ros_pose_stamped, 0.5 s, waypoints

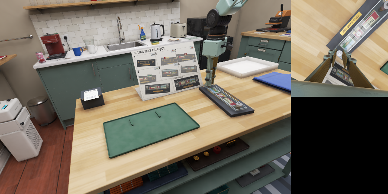R 987 -4 65, 0 0 -100, -44 90 0, 26. Camera 331 615 464, 83 -26 -50, -34 -94 -9
pose: {position: {x: 0.9874, y: -0.0044, z: 0.0653}, orientation: {x: 0.227, y: -0.974, z: 0.000, w: 0.001}}
gripper: {position: 0.0259}

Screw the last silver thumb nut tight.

pose: {position: {x: 0.9875, y: -0.0043, z: 0.0653}, orientation: {x: 0.127, y: -0.992, z: 0.000, w: 0.001}}
gripper: {position: 0.0368}
